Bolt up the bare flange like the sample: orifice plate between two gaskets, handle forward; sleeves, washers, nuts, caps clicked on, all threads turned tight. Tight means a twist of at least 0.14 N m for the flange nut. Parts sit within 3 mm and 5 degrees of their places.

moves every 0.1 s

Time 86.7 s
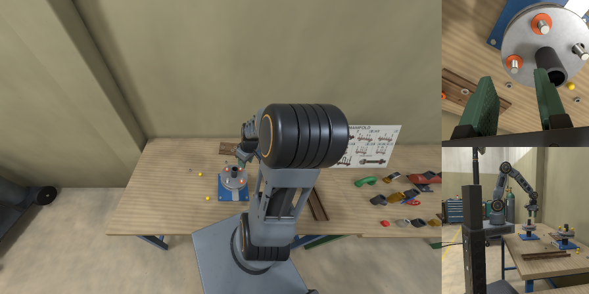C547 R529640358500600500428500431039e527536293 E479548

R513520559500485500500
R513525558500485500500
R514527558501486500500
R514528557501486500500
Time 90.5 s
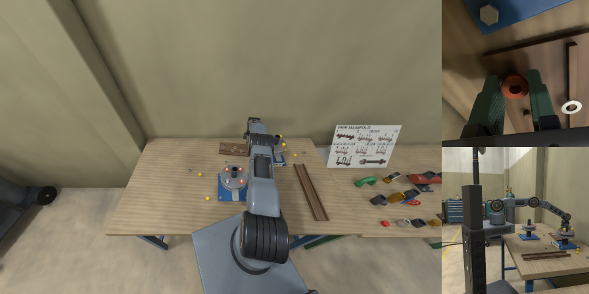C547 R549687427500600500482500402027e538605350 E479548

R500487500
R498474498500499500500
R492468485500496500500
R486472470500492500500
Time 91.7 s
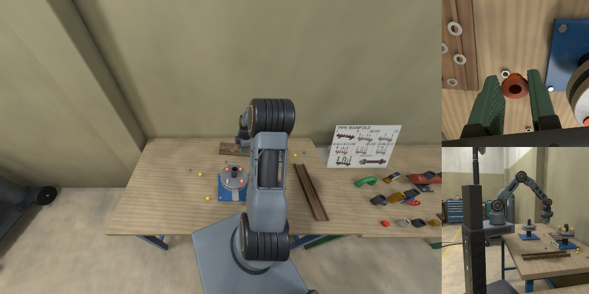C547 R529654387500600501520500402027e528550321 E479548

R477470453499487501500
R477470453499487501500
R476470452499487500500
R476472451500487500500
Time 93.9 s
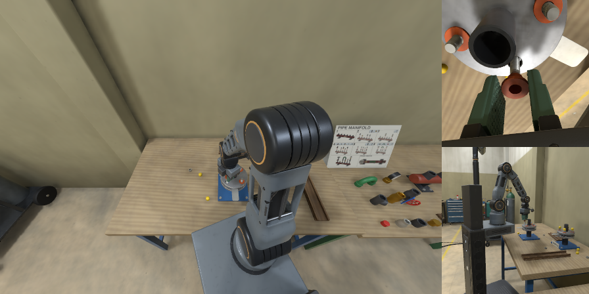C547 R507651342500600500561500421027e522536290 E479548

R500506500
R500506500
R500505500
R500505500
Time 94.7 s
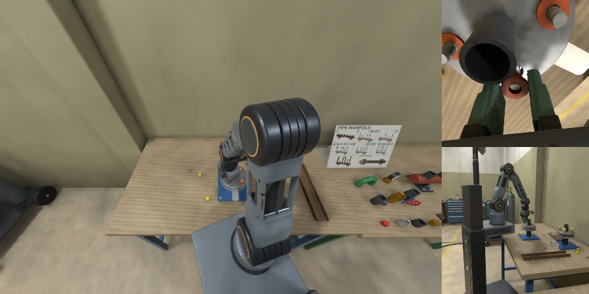C547 R507656342500600500561500421027e520537295 E479548

R500506500
R500505500
R500505499
R500506500
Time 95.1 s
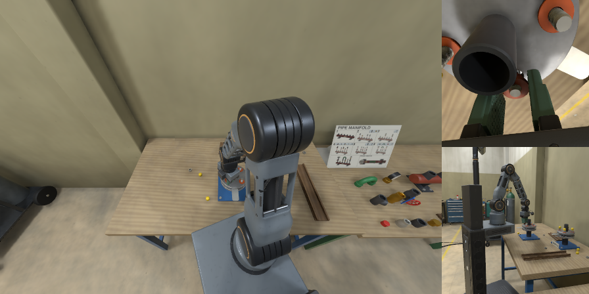C547 R507658342500600500561500421027e520538297 E479548

R500506500
R500506500
R500506500
R500505500
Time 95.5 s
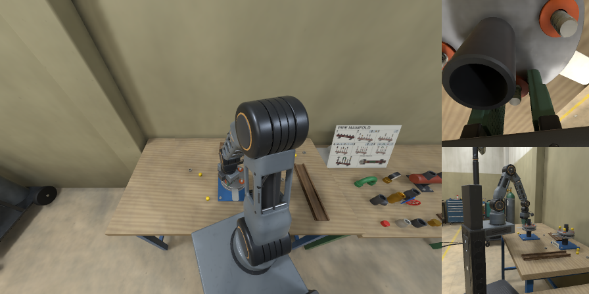C547 R507661342500600500561500421027e519539300 E479548

R500503500
hold
hold
R501500500500500500510
R501500500500500500507
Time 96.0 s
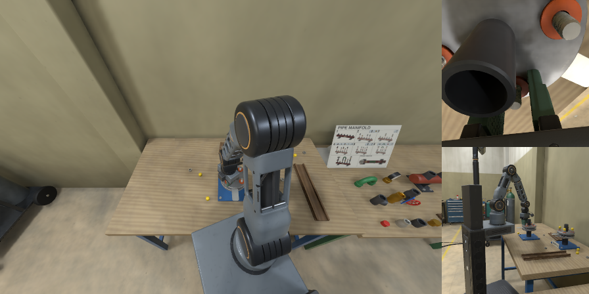C547 R507662342500600500561500421027e519539301 E479548

R500500500
hold
R500499500
R500490500500501500500
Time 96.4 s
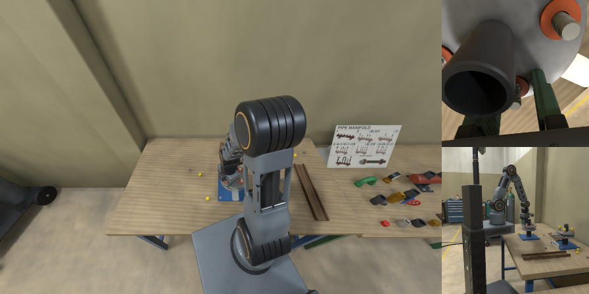C547 R507662342500600500561500421034e519539301 E479548

R500477501500503500500
R500462504500507500500
R501452510500510500500
R503457525500512500500
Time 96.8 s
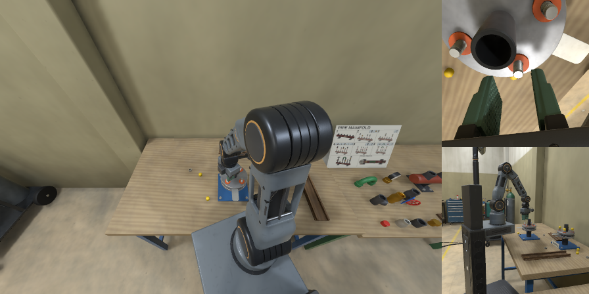C547 R507647344500600500554500416034e522535289 E479548

R504470542500513500500
R505490554499514500500
R506506558499513500500
R507517558500513500500
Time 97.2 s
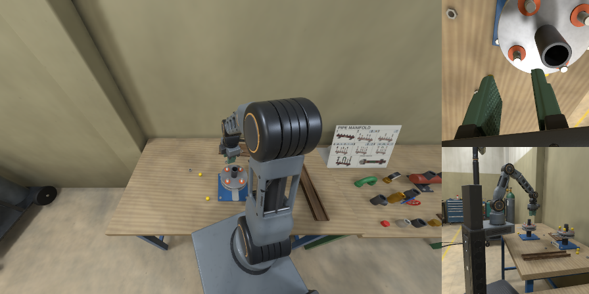C547 R509641364500600499536500407034e522538299 E479548

R507522558501514499500
R506525557501514499500
R506525556500513500500
R506526555500513500500
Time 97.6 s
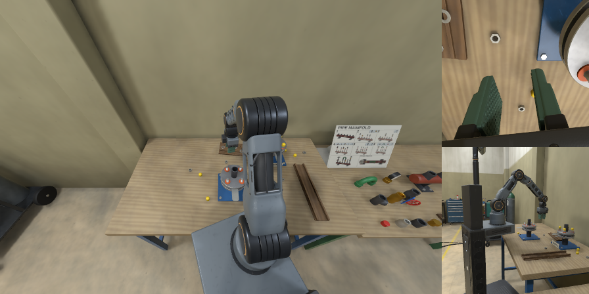C547 R512650388500600499517499401034e521550321 E479548

R506528554501514500500
R505533552501514500500
R505538548501513500500
R504543538501512500500
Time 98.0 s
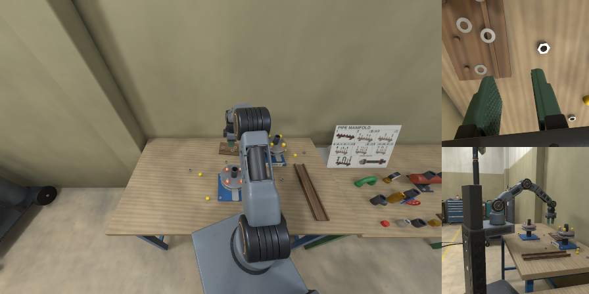C547 R515663410500600499497499400034e521569338 E479548

R503544527501511500500
R501536516501509500500
R500525508501506500500
R500515502501503500500
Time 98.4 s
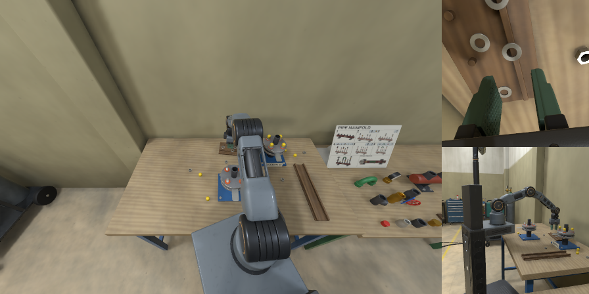C547 R516677417500600499485499401034e521584346 E479548

R500509500501502500500
R500505500
hold
hold
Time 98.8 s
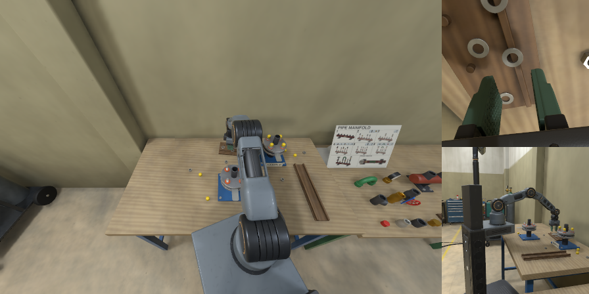C547 R516680418500600500482500402034e521585346 E479548

hold
R505508499
R510515499
R510518499
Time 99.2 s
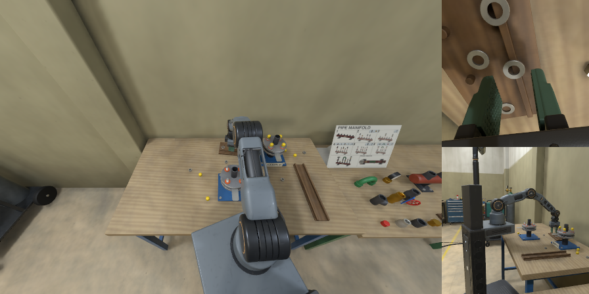C547 R518683417500600500482500402034e522587347 E479548

R506515499
R503511499
R501507500
hold
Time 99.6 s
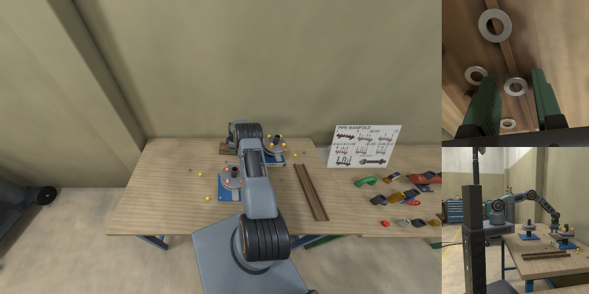C547 R519688417500600500482500402034e523590348 E479548

hold
hold
R500500500500500500466
hold
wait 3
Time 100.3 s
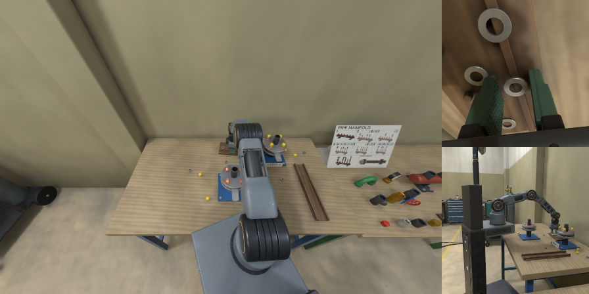C547 R519688417500600500482500402030e523590348 E479548

hold
hold
hold
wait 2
R500486500
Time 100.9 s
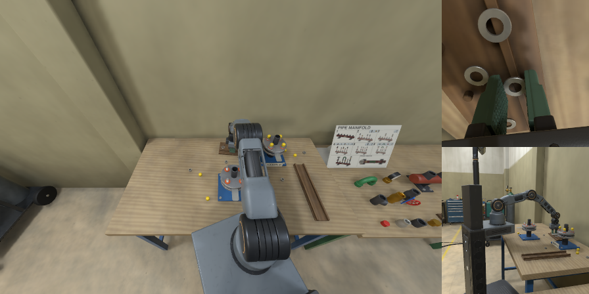C547 R519688417500600500482500402021e523590348 E479548

R499470497500502500500
R497457486500506500500
R494453473499509500500
R492455461499511500500
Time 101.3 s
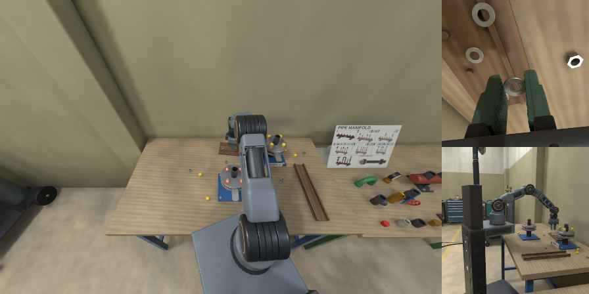C547 R518673412500600500475500403021e523575342 E479548

R490460451499512500500
R489466445499512500500
R488470442499513500500
R488472441499513500500
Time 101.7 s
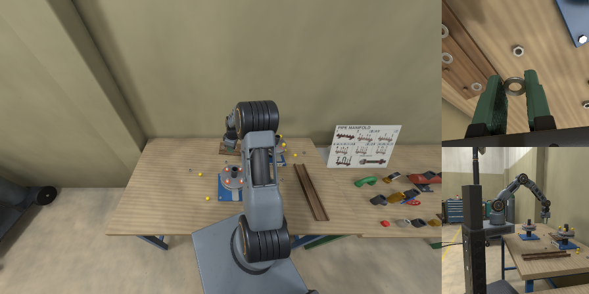C547 R513658390500600500458500409021e521554325 E479548

R488474441499512500500
R488479442499511500500
R489486447499511500500
R492498461499508500500
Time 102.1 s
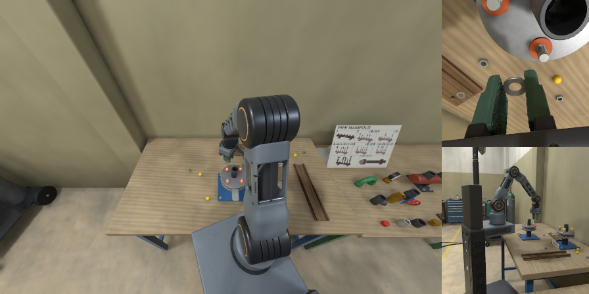C547 R508649366500600500444500417021e520541306 E479548

R495507477499505500500
R498509490499503500500
R499507497500502500500
hold
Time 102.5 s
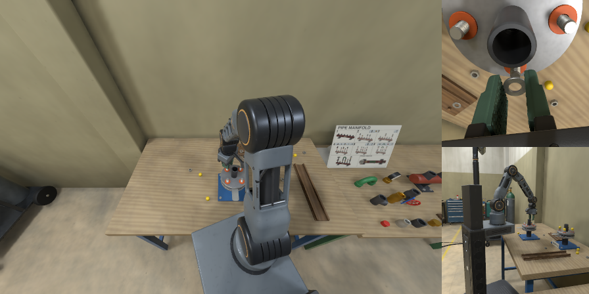C547 R507651360500600500440500420021e520540304 E479548

hold
hold
R501500500
R500503500
R500505500
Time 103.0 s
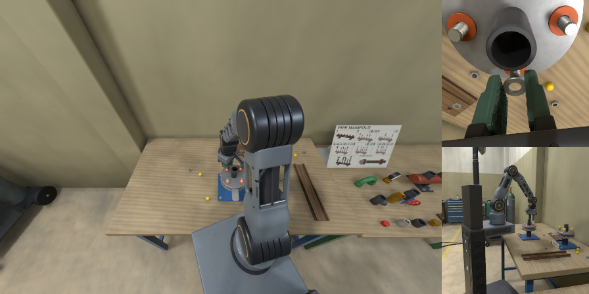C547 R507652360500600500439500420021e520540304 E479548

R500506500
R500505500
R500506500
R500506500
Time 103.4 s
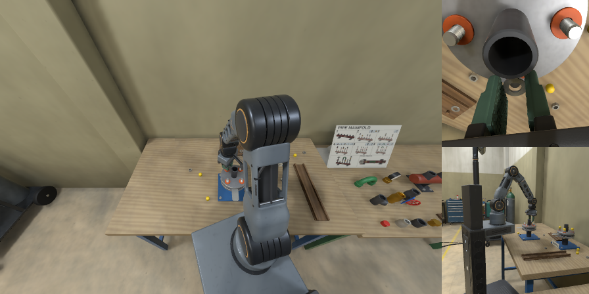C547 R507655360500600500439500420021e519541306 E479548

R500506501
R500505500
R500506500
R500506500
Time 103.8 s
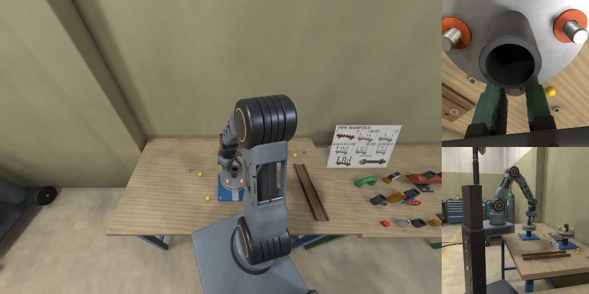C547 R507657360500600500439500420021e519542308 E479548

R500506500
R500505500
R500506500
R500506500
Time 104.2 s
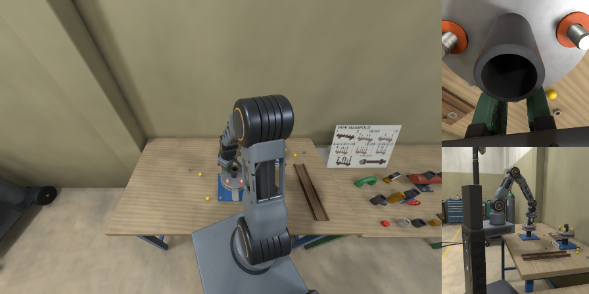C547 R507660360500600500439500420021e518543310 E479548

hold
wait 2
R500500500500500500512
hold
hold
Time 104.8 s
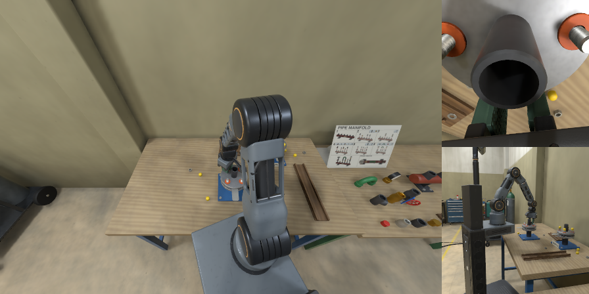C547 R507661360500600500439500420021e518543310 E479548

hold
hold
hold
R500499500
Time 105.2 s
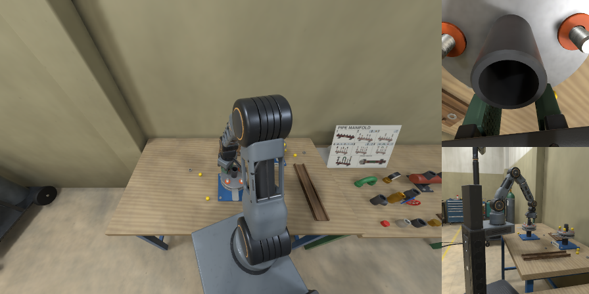C547 R507661360500600500439500420033e518543310 E479548

R500490501500496500500
R500478503500490500500
R499472512500480500500
R498473524500470500500
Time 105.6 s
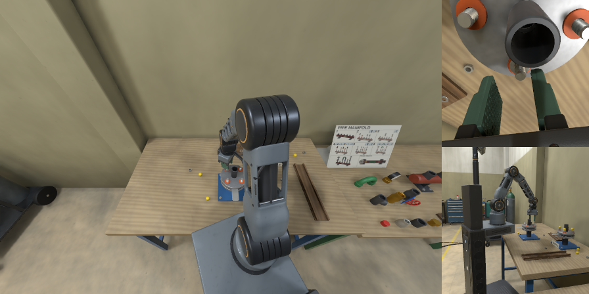C547 R507653362500600500452500412033e519541307 E479548

R497486538500464500500
R497503545500462500500
R497516547500461500500
R496522546500461500500
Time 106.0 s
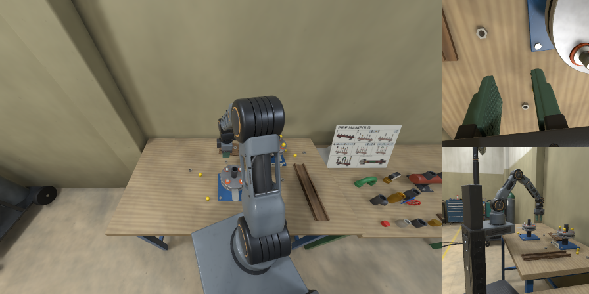C547 R505653382500600499512499401033e518547317 E479548

R496525544501461501500
R496526544501461501500
R497527544501461500500
R497527544501461500500
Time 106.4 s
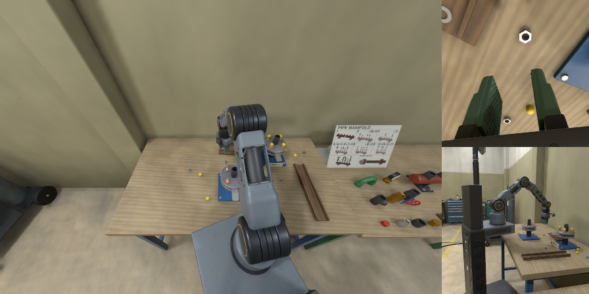C547 R504664400500600500564499423033e516562332 E479548

R497527543501461500500
R496527543501461501500
R496527539500464501500
R497526533501468500500
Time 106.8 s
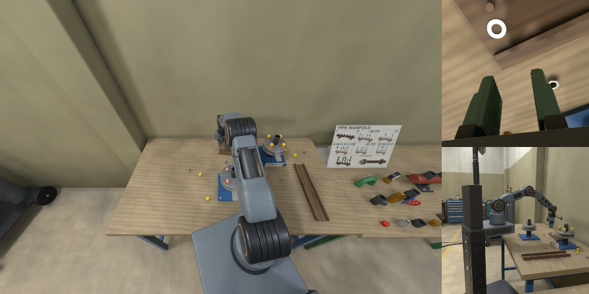C547 R503675417500600499594500467033e515581344 E479548

R498521523501478500500
R499516514501489500500
R499511507501496500500
R500507502
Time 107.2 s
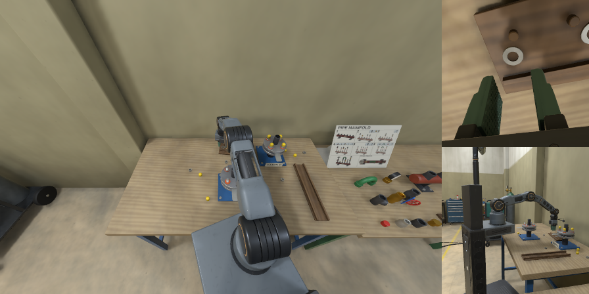C547 R502681423500600500598500482033e515594348 E479548

R500503500
R500501500
hold
hold
R501508506
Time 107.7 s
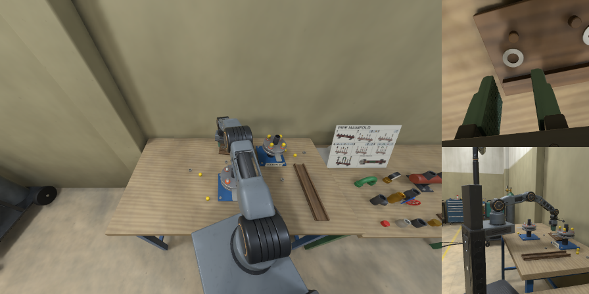C547 R502682423500600500598500482033e515594348 E479548

R502515510
R502519509
R501515505
R500511502
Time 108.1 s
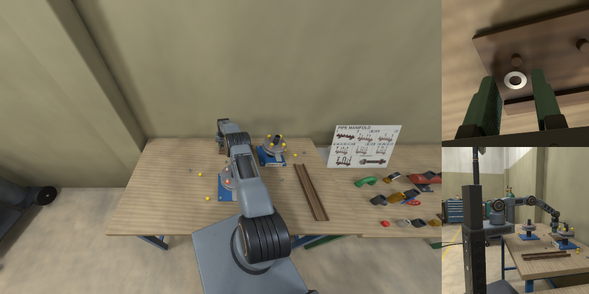C547 R503689426500600500598500482033e515604350 E479548

R500507501
hold
hold
hold
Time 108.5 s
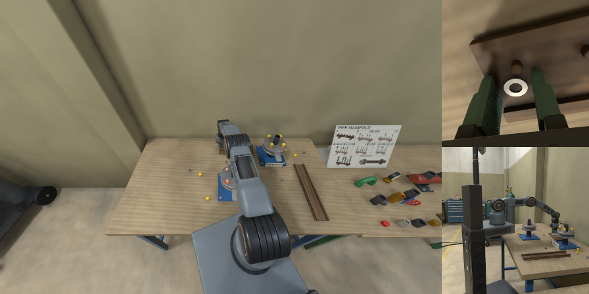C547 R503690426500600500598500482033e515606350 E479548

R500500500500500500467
hold
hold
hold
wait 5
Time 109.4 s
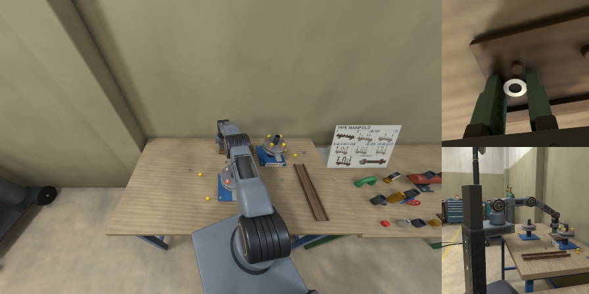C547 R503690426500600500598500482023e515606350 E479548

hold
hold
hold
R500486500
R501471498500501500500
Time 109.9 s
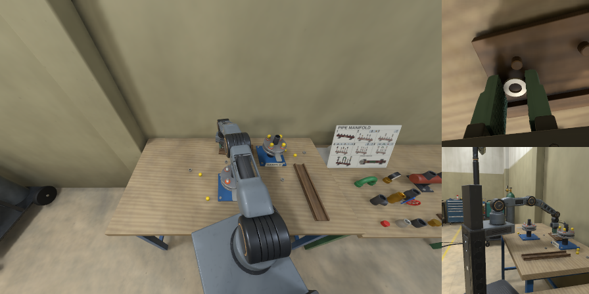C547 R503687426500600500598500482023e515604350 E479548

R504458488500503500500
R509454474499506500500
R513456462499507500500
R516462453500507500500
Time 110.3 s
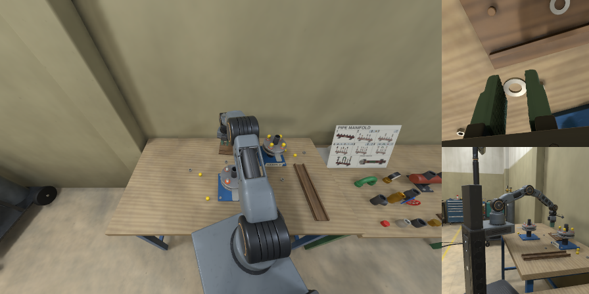C547 R507669414500600500597500474023e517580344 E479548

R517469447500507500500
R518472444499508500500
R519475444499508500500
R519476444499508500500
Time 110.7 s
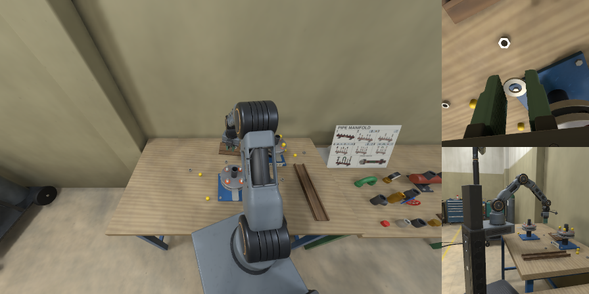C547 R515657391500600501593501464023e521556328 E479548

R519476443499508500500
R519477443499507500500
R518483445499507500500
R517490450499506500500
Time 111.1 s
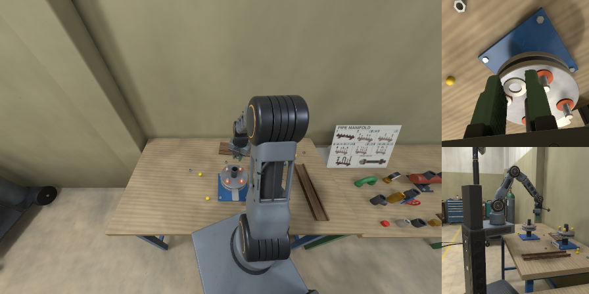C547 R522649368499600501589501454023e525542309 E479548

R512500464499505499500
R507508480499503499500
R503510492
R501507497
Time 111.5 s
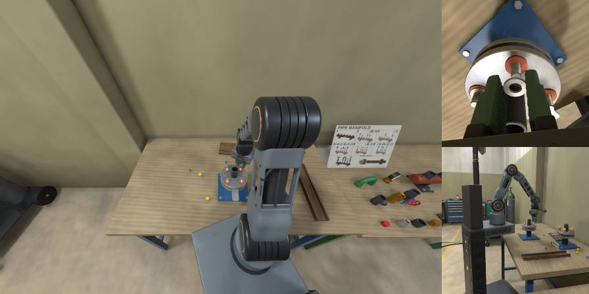C547 R525652360500600500587500451023e526539303 E479548

R500503499
hold
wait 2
R500501500
R500504500
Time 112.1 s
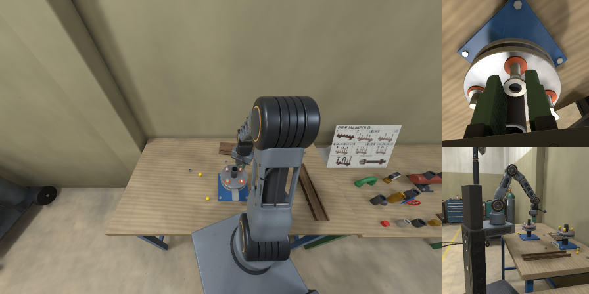C547 R525652360500600500587500451023e526540303 E479548

R500506500500501500500
R500506500
R500505500
R501505500
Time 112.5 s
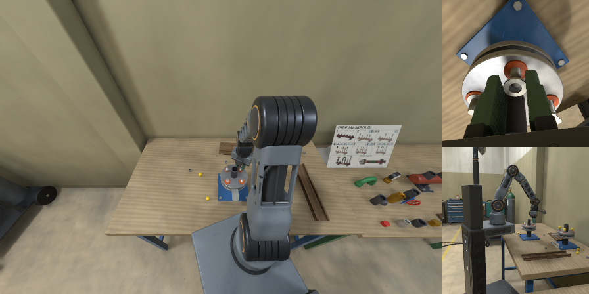C547 R525655360500600500587500450023e526540305 E479548

R501506500
R500506500
R500500500
hold
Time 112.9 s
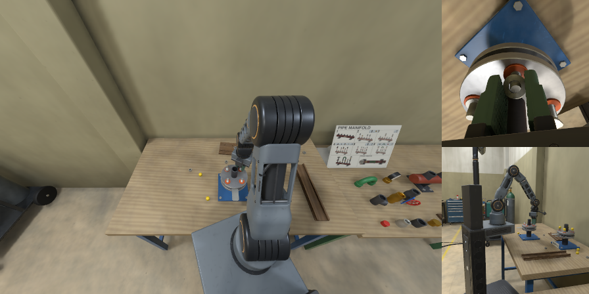C547 R525656360500600500587500450021e526541307 E479548

hold
hold
hold
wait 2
R499500499
